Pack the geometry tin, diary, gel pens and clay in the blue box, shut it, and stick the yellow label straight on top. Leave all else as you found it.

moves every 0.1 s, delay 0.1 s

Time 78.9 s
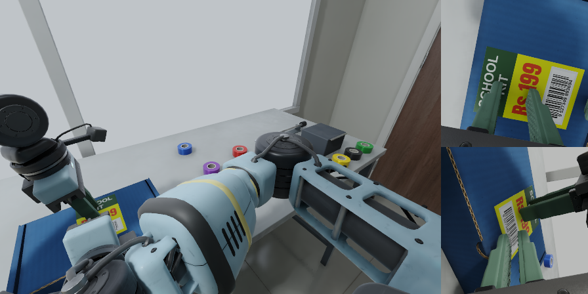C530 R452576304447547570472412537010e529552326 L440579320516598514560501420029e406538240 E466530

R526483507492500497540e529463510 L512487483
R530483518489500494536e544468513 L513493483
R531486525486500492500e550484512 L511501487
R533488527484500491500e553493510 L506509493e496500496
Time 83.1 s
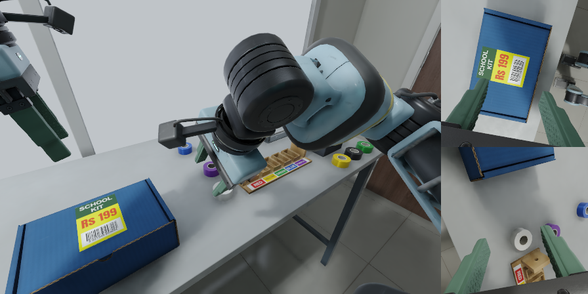C530 R496560324468585542449447568060e581536332 L446536313516598513560501420059e415516239 E466530

hold
hold
hold
hold
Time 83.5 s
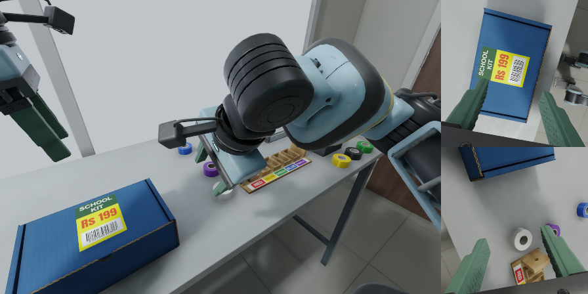C530 R496560324469585542449447568060e581536332 L446536313516598513560501420059e415516239 E466530

done
